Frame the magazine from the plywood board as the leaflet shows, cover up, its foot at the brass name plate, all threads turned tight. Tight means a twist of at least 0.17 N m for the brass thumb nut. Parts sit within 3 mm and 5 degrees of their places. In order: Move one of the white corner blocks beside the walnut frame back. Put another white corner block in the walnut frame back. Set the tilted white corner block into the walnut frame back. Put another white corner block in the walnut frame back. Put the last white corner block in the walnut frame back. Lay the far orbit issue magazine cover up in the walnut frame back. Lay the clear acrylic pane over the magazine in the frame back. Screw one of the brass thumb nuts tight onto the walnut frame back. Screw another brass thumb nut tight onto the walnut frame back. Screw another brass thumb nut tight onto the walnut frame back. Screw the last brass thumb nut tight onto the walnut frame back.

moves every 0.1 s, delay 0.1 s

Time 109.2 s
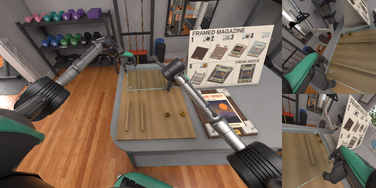C549 R537609356491599511571498571030t515517624i514580625m506544567r490541559l479541554e567585262 L481610397510599491430501429034t515487624i515420625m507456574r490459566l479461560e426567308 E519542

Rt500497500i502499500m500500506l500499502 Lt507494500
Ri502498500m500500506r500500502l500500502
Rr499500502l500500502 Li501502500
Ri503496500
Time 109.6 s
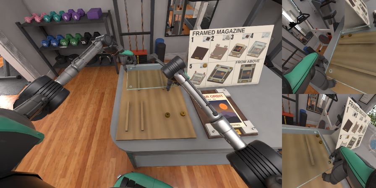C549 R537608356491599511571498571034t515514624i513582625m506544574r490541562l478540557e567584262 L481609397510599491430501429033t515486624i515420625m507456574r490459566l479461560e426567308 E519542

Ri503495500r500500502l500500502
Ri503495500r500500502
Ri503494500
Rr500499501l501499501 B499498502
Rr500499501 Li500502499 B499496504
Ri503494500 B498495505
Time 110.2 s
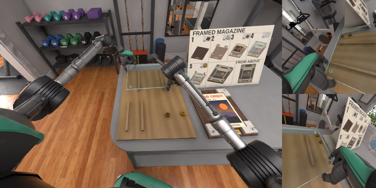C549 R537608356491599511571498570033t515514624i515580625m506544574r490540566l479539559e567584262 L481609397511599491430501429033t515486624i515420625m507456574r490459566l479461560e426567308 E519542

Lt506494500 B498494506
Ri502495501 Li500502500 B497493508
R497498500 B498492509
Lt507493500i500502501 B497491509
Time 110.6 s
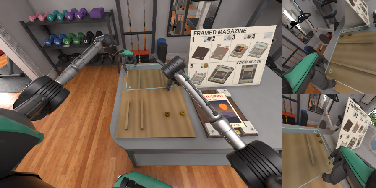C549 R537608356491599511571498570033t515514624i515579626m506544574r490540566l479539560e567584262 L481609397510599491430501429033t515486625i515421625m507456574r490459566l479461560e426567309 E519542

B497490510
B496490511
Li500502500 B497490511
Ri502496499 B496490511
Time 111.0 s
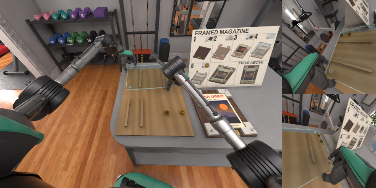C549 R537608356491599511571498570032t515514624i515579626m506544574r490540566l479539560e567584262 L481609397510599491430501429033t515486625i515421626m507456574r490459566l479461560e426567309 E519542

Lt507493499 B496490511
B496490511
B497490510
B498491509
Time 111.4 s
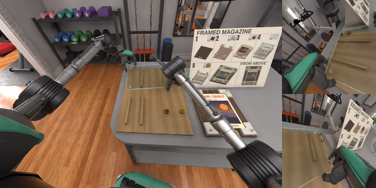C549 R537608356491599511571498570032t515514624i515579625m506544574r490540566l479539560e567584262 L481609397510599491430501429032t515485624i515421626m507456574r490459566l479461560e426567309 E519542

B498492508
B498494507
B498495505
B499496504
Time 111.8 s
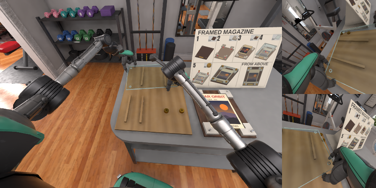C549 R537608356491599511571498570032t515514624i515579625m506544574r490540566l479539560e567584262 L481609397510599491430501429032t515485624i515421626m507456574r490459566l479461560e426567309 E519542

hold
Ri501497500
Li501502499 B499499501
B499498503
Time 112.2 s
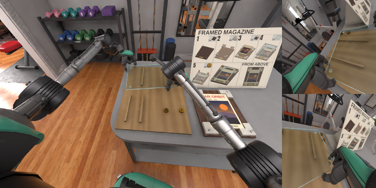C549 R537608356491599511571498570032t515514624i515579625m506544574r490540566l479539560e567584262 L481609397510599491430501429032t515485624i515421626m507456574r490459566l479461560e426567308 E519542

Lt507495500 B498496504
Ri502497501 B498495505
B498494507
B498493508
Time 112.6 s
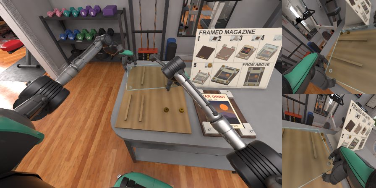C549 R537608356491599511571498570033t515514624i515580626m506544574r490540566l479539560e567584262 L481609397510599491430501429032t515486624i515421625m507456574r490459566l479461560e426567309 E519542

Li500501501 B497491509
Ri502496500 B497490510
B497490511
B496490511
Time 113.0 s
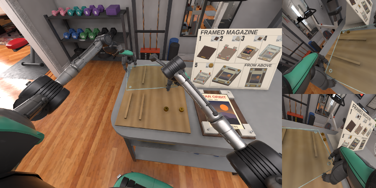C549 R537608356491599511571498570033t515514624i515580626m506544574r490540566l479539560e567584262 L481609397511599491430501429032t515486625i515421626m507456574r490459566l479461560e426567309 E519542

Ri502496499 B496490511
B496490511
B497490510
Lt506495499 B497491510
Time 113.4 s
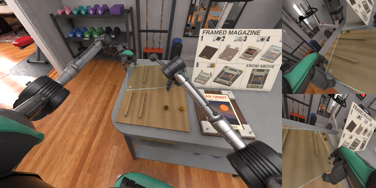C549 R537608356491599511571498570033t515514624i515579625m506544574r490540566l479539560e567584262 L481609397511599491430501429032t515486625i515421626m507456574r490459566l479461560e426567309 E519542

B497491509
B497492508
B498494506
B499496505
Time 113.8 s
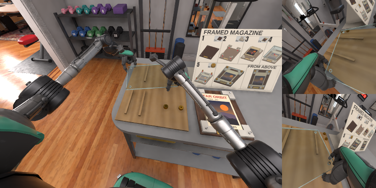C549 R537608356491599511571498570033t515514624i515579625m506544574r490540566l479539560e567584262 L481609397510599491430501429032t515486624i515421626m507456574r490459566l479461560e426567309 E519542

Li500501499 B499497504
Lt506495500
Ri502497501 B499499501
Li500501500 B499498501
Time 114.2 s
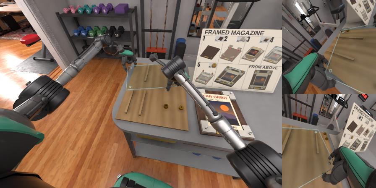C549 R537608356491599511571498570033t515514624i515579625m506544574r490540566l479539560e567584262 L481609397510599491430501429032t515486624i515421625m507456574r490459566l479461560e426567308 E519542

B499497503
Ri503496500 B499496504
B498495506
B498493507
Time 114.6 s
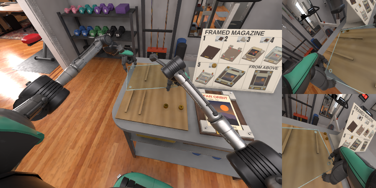C549 R537608356491599511571498570033t515514624i515580626m506544574r490540566l479539560e567584262 L481609397511599491430501429032t515486624i515421625m507456574r490459566l479461560e426567309 E519542

Ri502496500 B498492508
Li501501501 B497491509
B496491510
B496490511
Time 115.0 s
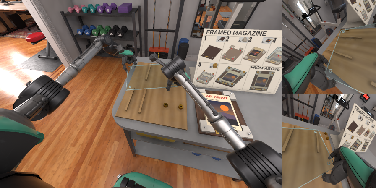C549 R537608356491599511571498570033t515514624i516580626m506544574r490540566l479539560e567584262 L481609397510599491430501429033t515486624i515421626m507456574r490459566l479461560e426567309 E519542

Ri501496499 Lt507495500i500501500 B497490511
B497489511
B497490511
B496490511
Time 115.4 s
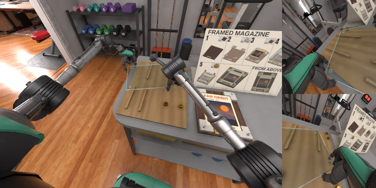C549 R537608356491599511571498570032t515514624i515579625m506544574r490540566l479539560e567584262 L481609397511599491430501429033t515486624i515421626m507456574r490459566l479461560e426567309 E519542

B497491510
B497491509
Ri501497500 B498493508
Ri501497501 B498494506
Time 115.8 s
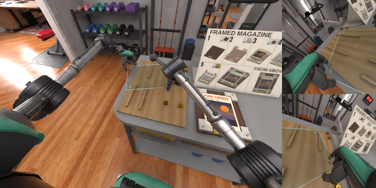C549 R537608356491599511571498570032t515514624i515579625m506544574r490540566l479539560e567584262 L481609397510599491430501429033t515486624i515421626m507456574r490459566l479461560e426567308 E519542

Li500501499 B498495505
Lt506494500 B498496504
Ri502496500
hold
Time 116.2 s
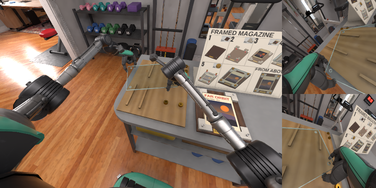C549 R537608356491599511571498570033t515514624i514580626m506544574r490540566l479539560e567584262 L481609397510599491430501429032t515486624i515421625m507456574r490459566l479461560e426567309 E519542

B500499501
B499497503
B499496505
B498494506
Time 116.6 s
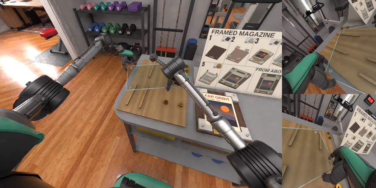C549 R537608356491599511571498570033t515514624i515579626m506544574r490540566l479539560e567584262 L481609397511599491430501429032t515485625i515421625m507456574r490459566l479461560e426567308 E519542

Lt506495500i500500501 B498493507
B497492508
B497492509
Ri503496499 Li501501500 B496490510
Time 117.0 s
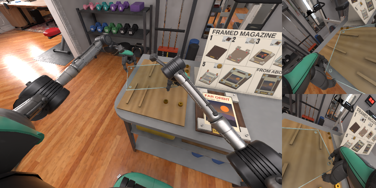C549 R537608356491599511571498570033t515514624i515579626m506544574r490540566l479539560e567584262 L481609397510599491430501429032t515485625i515420626m507456574r490459566l479461560e426567309 E519542

B497490511
Li501502500 B497490511
Ri502497500 Lt506495500 B497490511
B496489511
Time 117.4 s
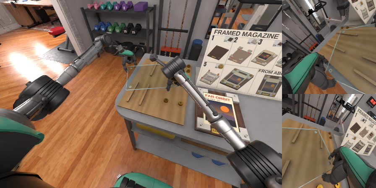C549 R537608356491599511571498570032t515514624i516579625m506544574r490540566l479539560e567584262 L481609397510599491430501429032t515486625i515420626m507456574r490459566l479461560e426567309 E519542

B496490510
B497491509
Ri501497501 Li500501499 B497492509
B498493508
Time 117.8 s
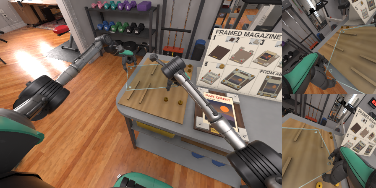C549 R537608356491599511571498570033t515514624i516579625m506544574r490540566l479539560e567584262 L481609397510599491430501429032t515486625i515421626m507456574r490459566l479461560e426567309 E519542

B498494506
Lt507495499i500501500 B499496505
B499497503
Ri502496500 Lt506495499
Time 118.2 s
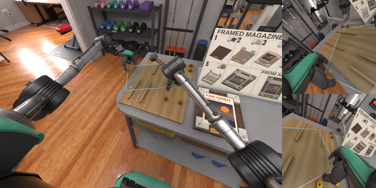C549 R537608356491599511571498570033t515514624i515580626m506544574r490540566l479539560e567584262 L481609397510599491430501429032t515486625i515421625m507456574r490459566l479461560e426567309 E519542

B499499501
B499499502
B499497503
Lt506496500i500501501 B499495505
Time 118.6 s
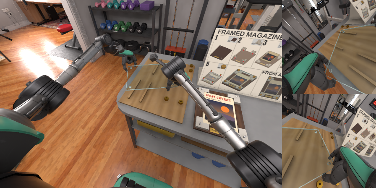C549 R537608356491599511571498570033t515514624i515580626m506544574r490540566l479539560e567584262 L481609397511599491430501429032t515485624i515421625m507456574r490459566l479461560e426567308 E519542

B498494507
Ri502495499 B497493508
B497492508
B497491509
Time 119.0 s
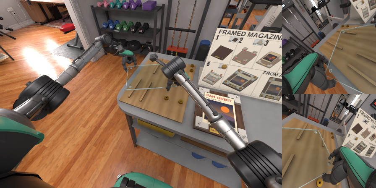C549 R537608356491599511571498570032t515514624i515578625m506544574r490540566l479539560e567584262 L481609397510599491430501429033t515486624i515421626m507456574r490459566l479461560e426567309 E519542

B497490510
Ri501497500 B496490511
Ri501498500 Li500501499 B496490511
B497490511
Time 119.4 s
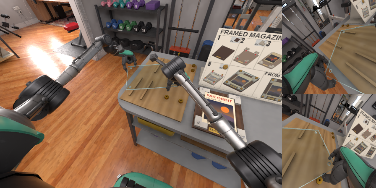C549 R537608356491599511571498570032t515514624i515578625m506544574r490540566l479539560e566584262 L481609397510599491430501429033t515486624i515421626m507456574r490459566l479461560e425567309 E519542

Ri501498501 B497490511
Ri502498501 B497490510
Lt506495500 B497491509
B497492509
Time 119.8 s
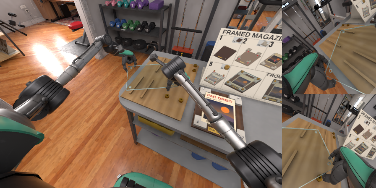C549 R537608356491599511571498571033t515514624i515580626m506544574r490540566l479539560e567584262 L481609397511599491430501429033t515486624i515421625m507456574r490459566l479461560e426567309 E519542

Ri502496500 B497493508
B498494506
B499495505
Li500500501
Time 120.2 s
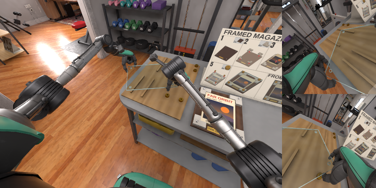C549 R537608356491599511571498570033t515514624i515580626m506544574r490540566l479539560e567584262 L481609397511599491430501429032t515486624i515421625m507456574r490459566l479461560e426567309 E519542

hold
B499499501
Ri501495499 Lt507495500 B499498502
B499497503
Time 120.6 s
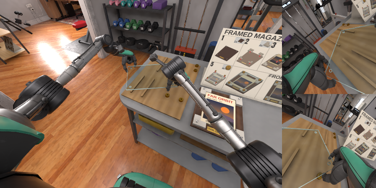C549 R537608356491599511571498571033t515514624i515580626m506544574r490540566l479539560e567584262 L481609397511599491430501429033t515486624i515420626m507456574r490459566l479461560e426567308 E519542

Li501501499 B499496505
Ri502497500 B498494506
B497493507
B497492508
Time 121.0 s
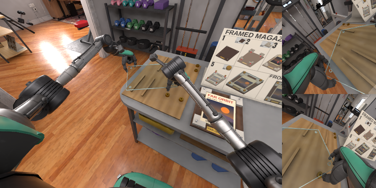C549 R537608356491599511571498571032t515514624i515578625m506544574r490540566l479539560e567584262 L481609397511599491430501429032t515486625i515421625m507456574r490459566l479461560e426567309 E519542

B497491510
Ri502498501 Lt506495499 B497490511
Rt500501501 B496490511
Rt500501500 B496490511
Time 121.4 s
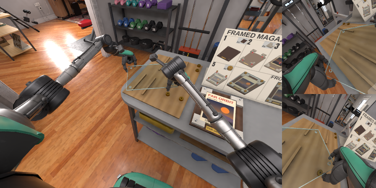C549 R537608356491599511571498571033t515514624i515580625m506544574r490540566l479539560e567584262 L481609397510599491430501429032t515485624i515421625m507456574r490459566l479461560e426567309 E519542

Ri502496500 Li499501500 B497490511
B497490511
B497490510
Lt506496500 B497490509
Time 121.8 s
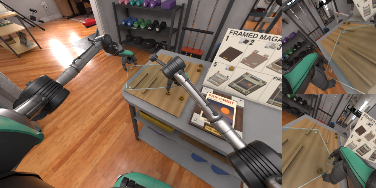C549 R537608356491599511571498570032t515514624i515580626m506544574r490540566l479539560e567584262 L481609397511599491430501429032t515485624i514421625m507456574r490459566l479461560e426567309 E519542

Ri502496500 B497491509
B497493508
Li501500501 B498494507
Ri502495499 B499495505
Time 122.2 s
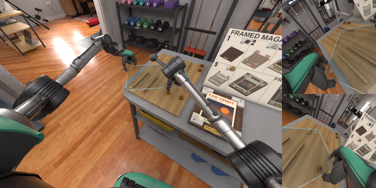C549 R537608356491599511571498570032t515514624i515580626m506544574r490540566l479539560e567584262 L481609397510599491430501429032t515486624i514421625m507456574r490459566l479461560e425567309 E519542

B499497503
B499499502
hold
Lt506495501 B499498502
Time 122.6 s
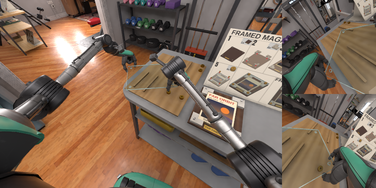C549 R537608356491599511571498570032t515515624i515578625m506544574r490540566l479539560e567584262 L481609397510599491430501429033t515486624i515420626m507456574r490459566l479461560e426567308 E519542

Ri501497500 B499497503
Ri501497501 Li500501499 B499496504
Ri501498501 B498495505
B497493507
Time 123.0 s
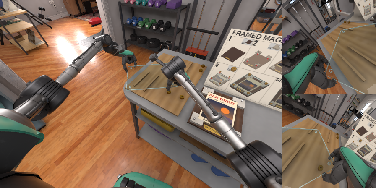C549 R537608356491599511571498571032t515515624i515579625m506544574r490540566l479539560e567584262 L481609397510599491430501429032t515486625i515421625m507456574r490459566l479461560e426567309 E519542

Rt501500500 Lt506496499 B497492509
Ri502496500 B497491510
R498498500 B497490510
B497490511
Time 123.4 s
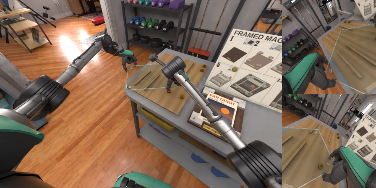C549 R537608356491599511571498571032t515514624i515580626m506544574r490540566l479539560e567584262 L481609397510599491430501429032t515486624i515421625m507456574r490459566l479461560e426567308 E519542

Rt501500501 B497490511
B496489511
B496489510
B497490510
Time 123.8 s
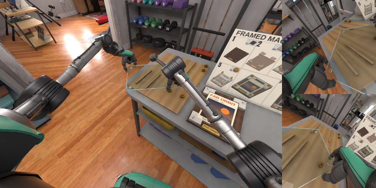C549 R537608356491599511571498571033t515514625i515580626m506544574r490540566l479539560e567584262 L481609397511599491430501429032t515486624i515421625m507456574r490459566l479461560e426567309 E519542

B497492509
Li501501501 B497493509
Ri502495499 B498493507
Rt501500499 B499494506
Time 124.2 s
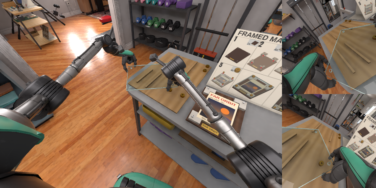C549 R537608356491599511571498571033t515514625i515580626m506544574r490540566l479539560e567584262 L481609397510599491430501429032t515486624i515421626m507456574r490459566l479461560e426567309 E519542

Rt500500499 Li500501500 B499496504
Rt500501499 B499498503
Lt505495500
Ri501498501 B499499501
